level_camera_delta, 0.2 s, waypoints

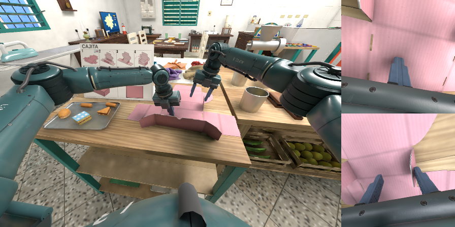R 142 302 497, -20 98 5, 96 20 -20, 66. L 6 355 427, 23 96 13, 95 -19 -24, 0. Base. Camera 1191, 0 64 77, 100 0 0

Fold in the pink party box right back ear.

R474533508501500506479 L500518500499500501500 B500500500
